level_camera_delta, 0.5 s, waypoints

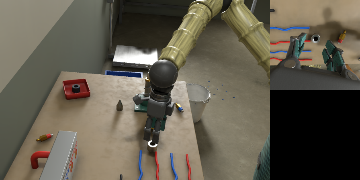R 112 663 754, -1 100 0, 37 1 93, 62. Camera 751, 4 55 83, 100 -7 0

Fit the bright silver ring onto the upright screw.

R499535501500500500500
